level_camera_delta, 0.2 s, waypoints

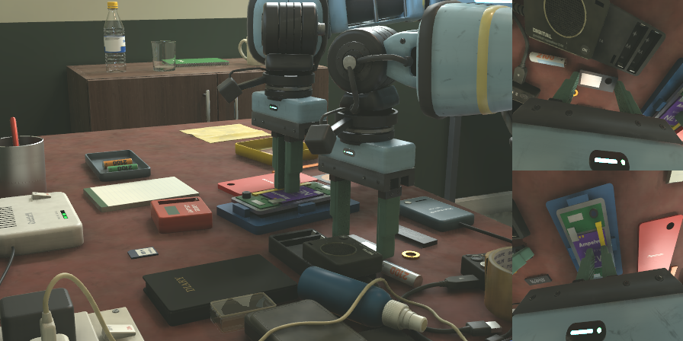R 42 258 905, -1 100 0, -55 -1 83, 14. L 123 281 746, 1 100 0, -56 0 83, 65. Camera 300, 0 26 97, 100 0 0

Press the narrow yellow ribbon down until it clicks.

R502488513499500500506 L499487500499500501495
